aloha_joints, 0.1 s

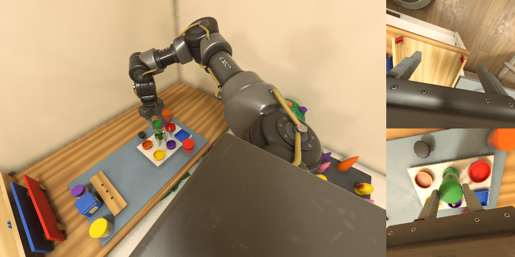R joints 103 42 -121 91 -68 9 -41, 549 -374 932, 0 0 -100, -1 -100 0, 46. L joints -8 123 4 132 -64 20 140, 334 475 1081, 0 0 -100, 0 100 0, 110. Torso joints 762. Base. Head -54 48. Camera 97 -64 1457, 39 -55 -74, -81 -58 0
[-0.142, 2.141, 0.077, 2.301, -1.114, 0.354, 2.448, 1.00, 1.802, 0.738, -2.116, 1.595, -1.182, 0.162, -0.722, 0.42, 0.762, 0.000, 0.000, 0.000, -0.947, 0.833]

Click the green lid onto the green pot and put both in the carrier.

[-0.142, 2.140, 0.076, 2.299, -1.114, 0.354, 2.446, 1.00, 1.764, 0.737, -2.118, 1.584, -1.153, 0.134, -0.726, 0.30, 0.762, 0.000, 0.000, 0.000, -0.946, 0.833]
